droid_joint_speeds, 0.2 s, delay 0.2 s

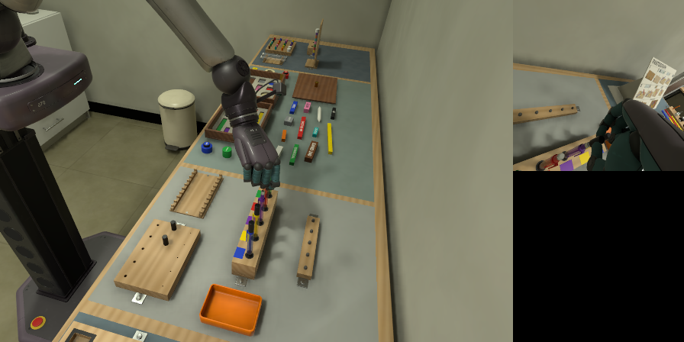R joints -6 51 0 88 112 -33 -71, 660 -29 171, 3 -5 -100, 70 -72 6, 1, tips 18 34 106, 18 56 109, 6 44 66, -10 41 59, -21 40 54. Torso joints 823. Base. Camera 752 -544 649, -16 75 -64, 97 25 5

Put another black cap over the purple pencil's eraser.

[-0.03, 0.10, -0.05, -0.02, -0.08, 0.05, 0.13, 0.99, 0.000, 0.000, 0.000, 0.000, 0.000, 0.000, 0.000, 0.000, 0.000, 0.000, 0.000, 0.000, 0.000, 0.000, 0.000, 0.000, 0.000, 0.000, 0.00]
